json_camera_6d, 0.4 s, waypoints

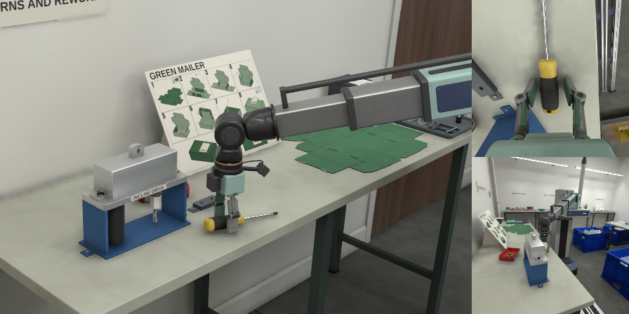R -24 152 1713, -5 93 37, 51 34 -79, 48. Camera 1581, 5 -93 -38
{"arm": {"position": [-0.024, 0.152, 1.713], "rotation": [0.860, -0.152, 0.487, 0.507, 0.343, -0.790], "gripper": 0.048}}

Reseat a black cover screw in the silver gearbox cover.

{"arm": {"position": [-0.023, 0.135, 1.706], "rotation": [0.863, -0.150, 0.483, 0.504, 0.344, -0.793], "gripper": 0.047}}
